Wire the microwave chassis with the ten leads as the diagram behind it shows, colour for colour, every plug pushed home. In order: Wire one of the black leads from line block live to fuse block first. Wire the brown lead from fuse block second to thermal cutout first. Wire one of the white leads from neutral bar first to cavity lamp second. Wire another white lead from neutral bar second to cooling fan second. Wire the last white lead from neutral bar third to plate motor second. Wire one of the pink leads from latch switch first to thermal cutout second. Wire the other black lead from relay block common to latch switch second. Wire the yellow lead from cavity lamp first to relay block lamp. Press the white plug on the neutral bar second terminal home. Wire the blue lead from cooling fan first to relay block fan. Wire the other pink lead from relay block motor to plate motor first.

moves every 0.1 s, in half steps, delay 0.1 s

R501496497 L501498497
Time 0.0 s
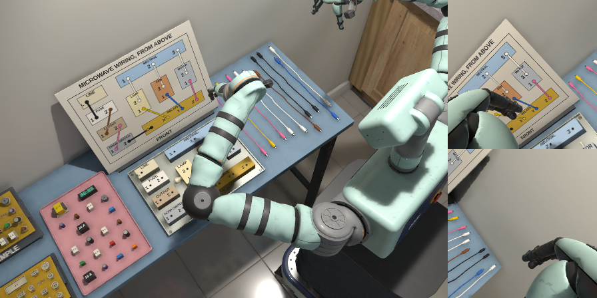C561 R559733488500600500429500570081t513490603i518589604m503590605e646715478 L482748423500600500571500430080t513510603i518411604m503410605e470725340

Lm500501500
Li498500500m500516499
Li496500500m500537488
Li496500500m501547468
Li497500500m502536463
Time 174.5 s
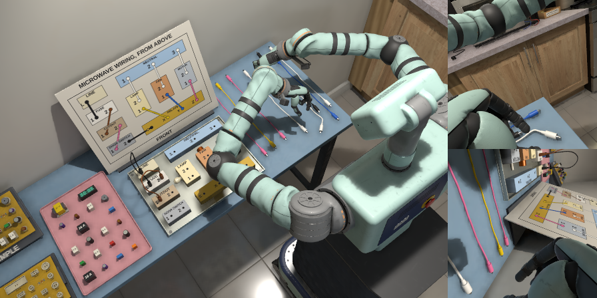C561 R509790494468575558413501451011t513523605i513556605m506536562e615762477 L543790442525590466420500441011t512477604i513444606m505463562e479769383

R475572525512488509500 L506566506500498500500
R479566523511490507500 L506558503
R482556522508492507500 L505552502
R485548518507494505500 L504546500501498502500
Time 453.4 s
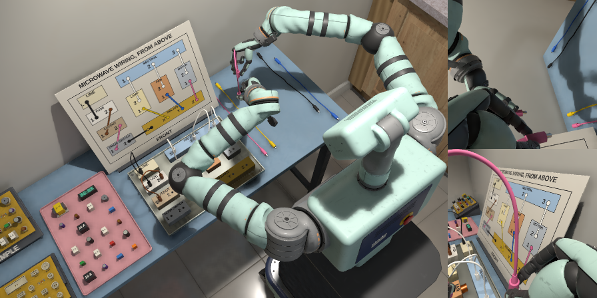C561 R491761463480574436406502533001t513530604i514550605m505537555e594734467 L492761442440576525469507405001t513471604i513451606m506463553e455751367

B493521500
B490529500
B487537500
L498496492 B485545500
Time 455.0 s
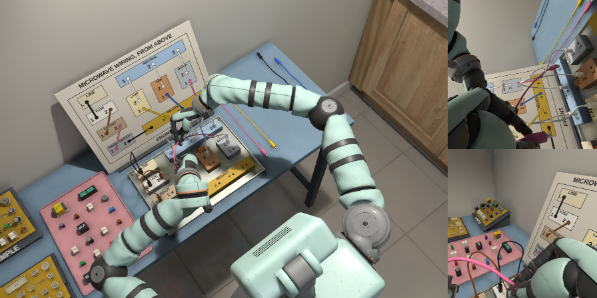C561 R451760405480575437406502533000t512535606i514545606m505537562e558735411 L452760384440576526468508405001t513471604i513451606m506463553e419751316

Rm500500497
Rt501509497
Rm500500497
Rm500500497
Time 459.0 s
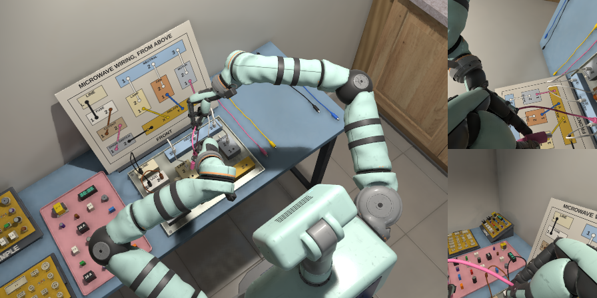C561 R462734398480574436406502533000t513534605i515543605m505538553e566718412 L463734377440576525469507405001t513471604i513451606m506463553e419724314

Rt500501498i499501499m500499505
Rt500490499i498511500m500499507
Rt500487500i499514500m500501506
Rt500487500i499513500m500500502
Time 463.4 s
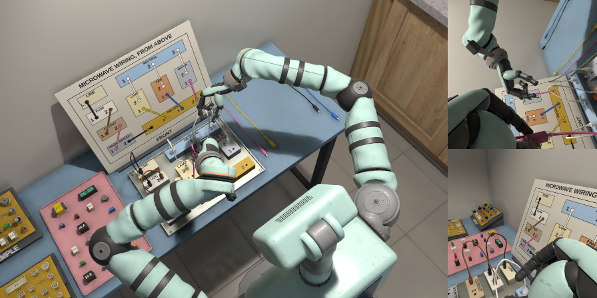C561 R469752415480574436406502533012t513522604i513557605m505537562e569732415 L463734377440576525469507405002t514472604i514452606m506462553e419724314

hold
hold
hold
hold
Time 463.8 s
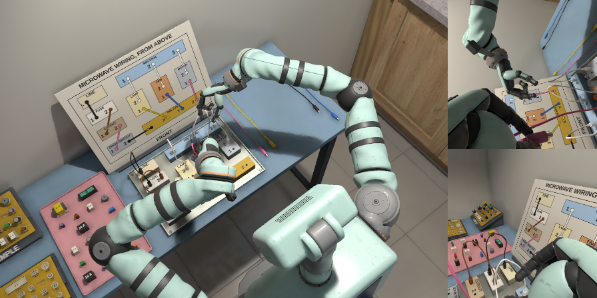C561 R469752415480574436406502533012t513522604i513557605m505537562e569732415 L463734377440576525469507405002t514472604i514452606m506462553e419724314

hold
hold
hold
hold
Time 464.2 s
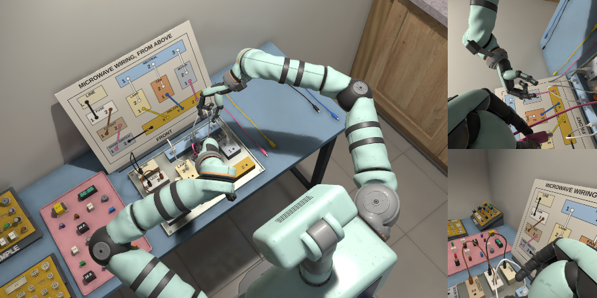C561 R469752415480574436406502533012t513522604i513557605m505537562e569732415 L463734377440576525469507405002t514472604i514452606m506462553e419724314

hold
hold
hold
hold
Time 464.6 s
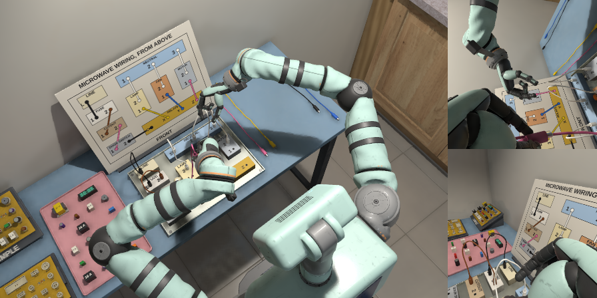C561 R469752415480574436406502533012t513522604i513557605m505537562e569732415 L463734377440576525469507405002t514472604i514452606m506462553e419724314

hold
hold
hold
hold
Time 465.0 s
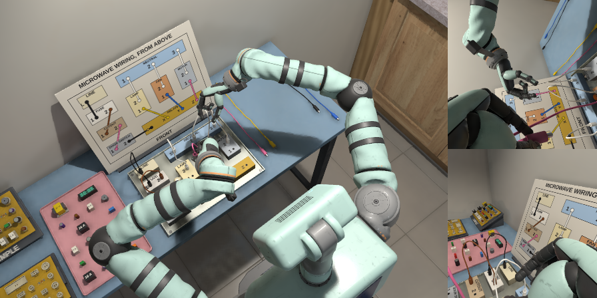C561 R469752415480574436406502533012t513522604i513557605m505537562e569732415 L463734377440576525469507405002t514472604i514452606m506462553e419724314

hold
hold
hold
hold
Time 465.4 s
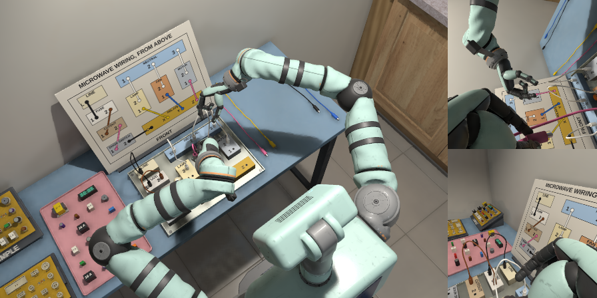C561 R469752415480574436406502533012t513522604i513557605m505537562e569732415 L463734377440576525469507405002t514472604i514452606m506462553e419724314

hold
hold
hold
hold
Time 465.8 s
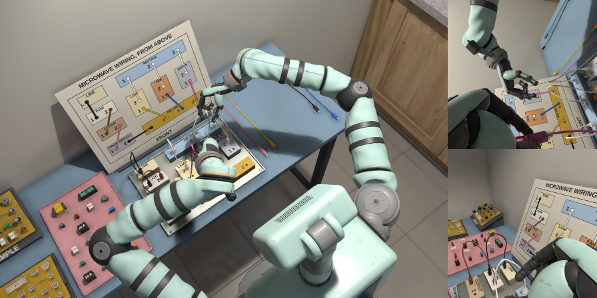C561 R469752415480574436406502533012t513522604i513557605m505537562e569732415 L463734377440576525469507405002t514472604i514452606m506462553e419724314

hold
hold
hold
hold
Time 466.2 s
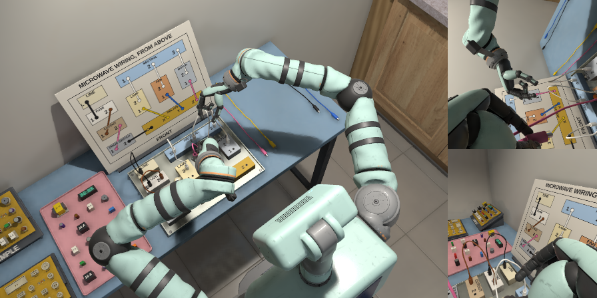C561 R469752415480574436406502533012t513522604i513557605m505537562e569732415 L463734377440576525469507405002t514472604i514452606m506462553e419724314

hold
hold
hold
hold
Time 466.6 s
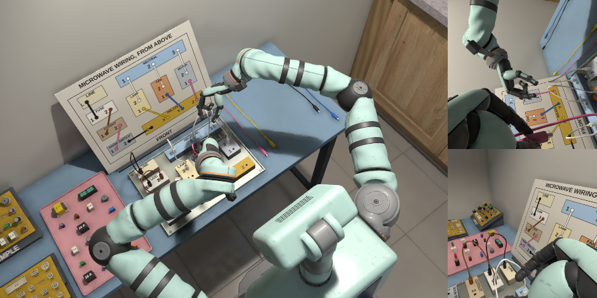C561 R469752415480574436406502533012t513522604i513557605m505537562e569732415 L463734377440576525469507405002t514472604i514452606m506462553e419724314

hold
hold
hold
hold
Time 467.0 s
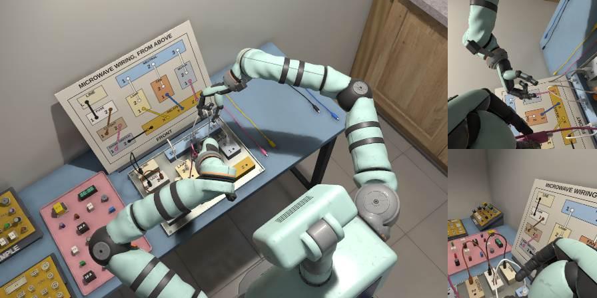C561 R469752415480574436406502533012t513522604i513557605m505537562e569732415 L463734377440576525469507405002t514472604i514452606m506462553e419724314

hold
hold
hold
hold
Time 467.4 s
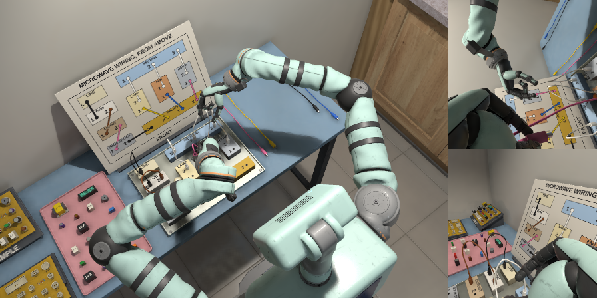C561 R469752415480574436406502533012t513522604i513557605m505537562e569732415 L463734377440576525469507405002t514472604i514452606m506462553e419724314

hold
hold
hold
hold
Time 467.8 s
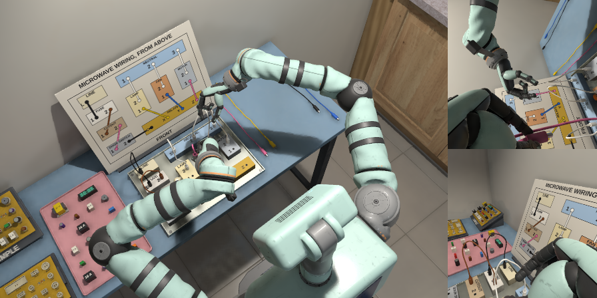C561 R469752415480574436406502533012t513522604i513557605m505537562e569732415 L463734377440576525469507405002t514472604i514452606m506462553e419724314

hold
hold
hold
hold
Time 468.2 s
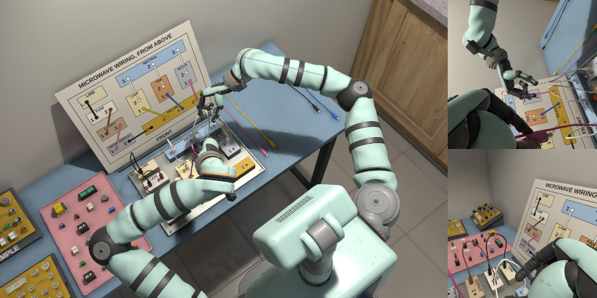C561 R469752415480574436406502533012t513522604i513557605m505537562e569732415 L463734377440576525469507405002t514472604i514452606m506462553e419724314

hold
hold
hold
hold
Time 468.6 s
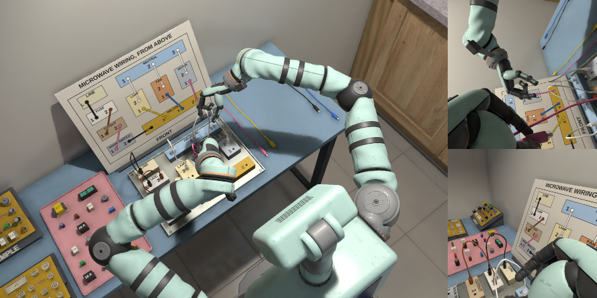C561 R469752415480574436406502533012t513522604i513557605m505537562e569732415 L463734377440576525469507405002t514472604i514452606m506462553e419724314

hold
hold
hold
hold
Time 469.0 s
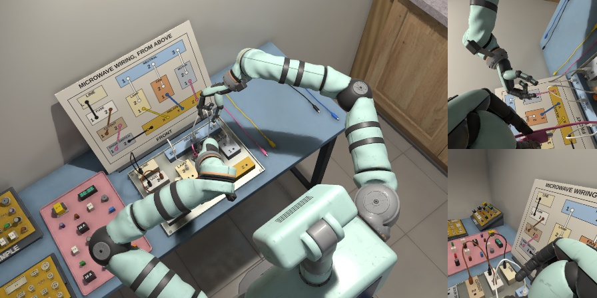C561 R469752415480574436406502533012t513522604i513557605m505537562e569732415 L463734377440576525469507405002t514472604i514452606m506462553e419724314

hold
hold
hold
hold
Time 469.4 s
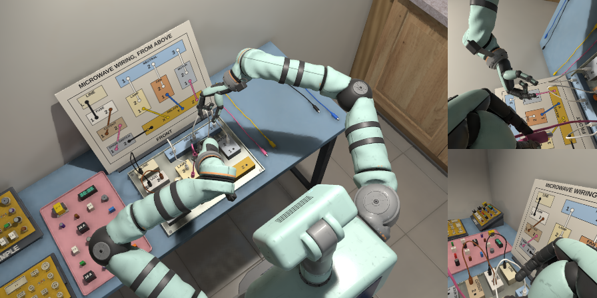C561 R469752415480574436406502533012t513522604i513557605m505537562e569732415 L463734377440576525469507405002t514471604i514452606m506462553e419724314

hold
hold
hold
hold
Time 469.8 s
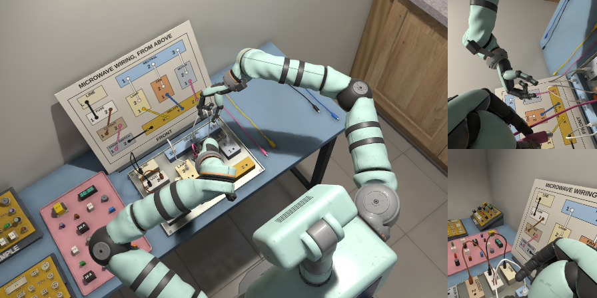C561 R469752415480574436406502533012t513522604i513557605m505537562e569732415 L463734377440576525469507405002t514471604i514452606m506462553e419724314

hold
hold
hold
hold
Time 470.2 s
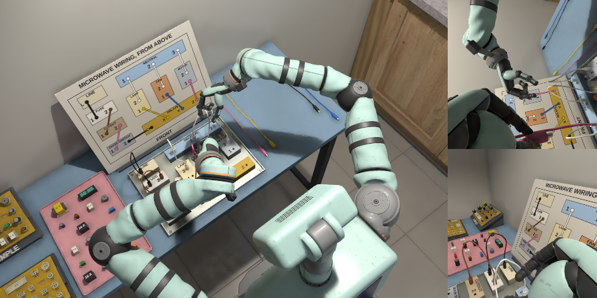C561 R469752415480574436406502533012t513522604i513557605m505537562e569732415 L463734377440576525469507405002t514471604i514452606m506462553e419724314

hold
hold
Lt502490497i501511495
hold
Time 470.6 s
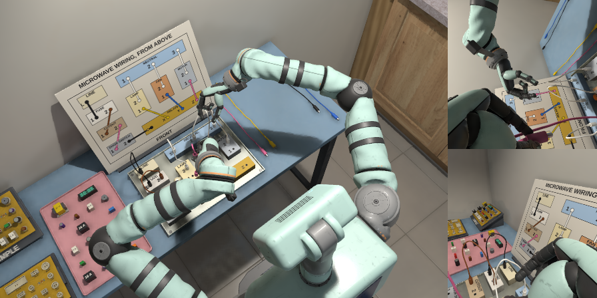C561 R469752415480574436406502533012t513522604i513557605m505537562e569732415 L463734377440576525469507405002t514471604i514452606m506462553e419724314

hold
hold
hold
hold
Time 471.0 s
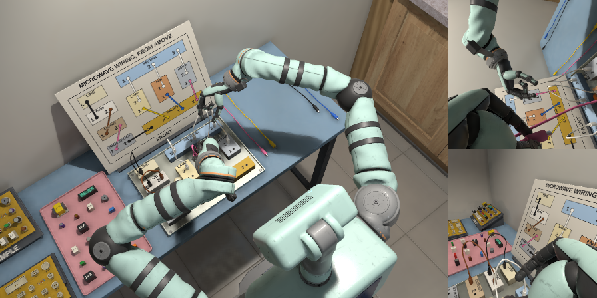C561 R469752415480574436406502533012t513522604i513557605m505537562e569732415 L463734377440576525469507405002t514472605i513452605m506462553e419724314

hold
hold
hold
hold
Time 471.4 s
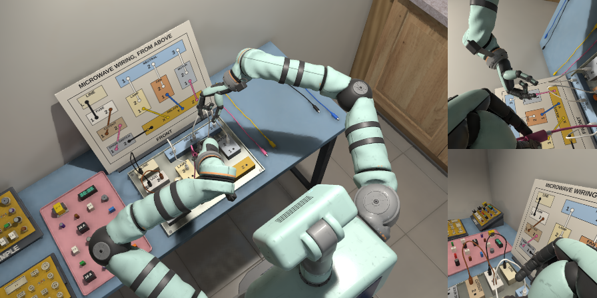C561 R469752415480574436406502533012t513522604i513557605m505537562e569732415 L463734377440576525469507405002t515472605i513452605m506462553e419724314

hold
hold
hold
hold
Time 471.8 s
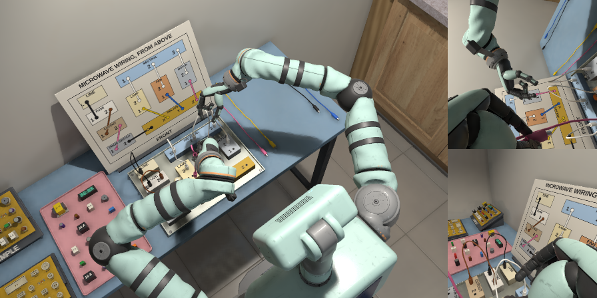C561 R469752415480574436406502533012t513522604i513557605m505537562e569732415 L463734377440576525469507405002t515472605i513452605m506462553e419724314

Lt500490497i502510496
hold
hold
hold
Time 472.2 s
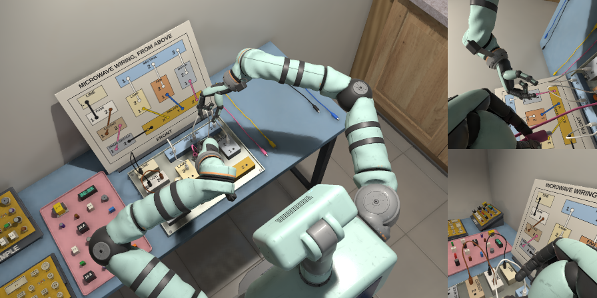C561 R469752415480574436406502533012t513522604i513557605m505537562e569732415 L463734377440576525469507405002t514472605i514452605m506462553e419724314

hold
hold
hold
hold
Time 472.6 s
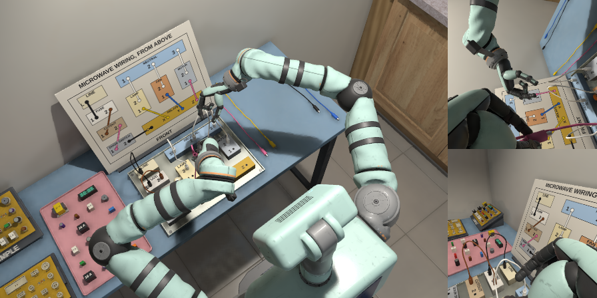C561 R469752415480574436406502533012t513522604i513557605m505537562e569732415 L463734377440576525469507405002t514472605i514452605m506462553e419724314

hold
hold
hold
hold
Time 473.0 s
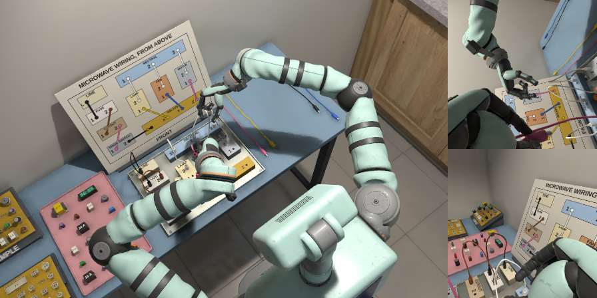C561 R469752415480574436406502533012t513522604i513557605m505537562e569732415 L463734377440576525469507405002t514472605i514452605m506462553e419724314

hold
hold
hold
Lt499489496
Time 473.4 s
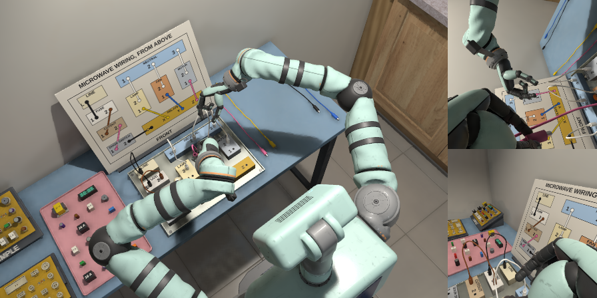C561 R469752415480574436406502533012t513522604i513557605m505537562e569732415 L463734377440576525469507405002t514472605i514452605m506462553e419724314

hold
hold
hold
Lt502490497
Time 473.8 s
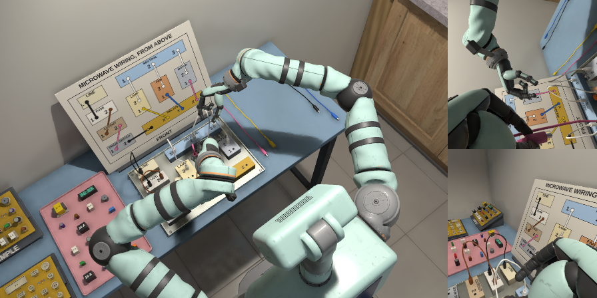C561 R469752415480574436406502533012t513522604i513557605m505537562e569732415 L463734377440576525469507405002t512471604i514452605m506462553e419724314

hold
hold
hold
hold
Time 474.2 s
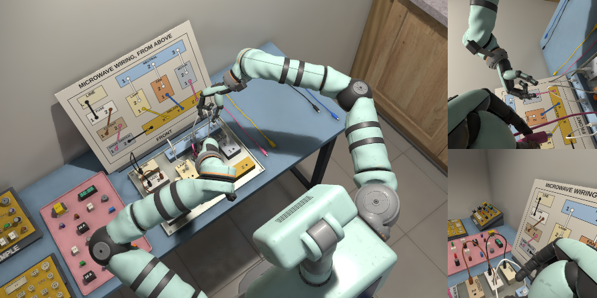C561 R469752415480574436406502533012t513522604i513557605m505537562e569732415 L463734377440576525469507405002t513471604i514452605m506462553e419724314

hold
hold
hold
hold
